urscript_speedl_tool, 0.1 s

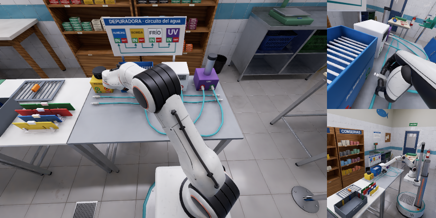R -127 653 638, -1 93 37, 100 0 4, 4, tips 24 48 154, 26 82 157, 9 64 89, -14 61 79, -31 59 72. Base. Head -2 52. Camera 688, 0 79 62, 100 0 0

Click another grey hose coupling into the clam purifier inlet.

speedl(in_tool([0.001, 0.001, 0.004, 0.00, 0.00, 0.00]), a=5)
rq_move(255)
set_thumb([0.000, 0.000, 0.000])
set_index([0.000, 0.000, 0.000])
set_middle([0.000, 0.000, 0.000])
set_ring([0.000, 0.000, 0.000])
set_little([0.000, 0.000, 0.000])
set_base([0.000, 0.000, 0.00])
set_head([0.00, 0.00])
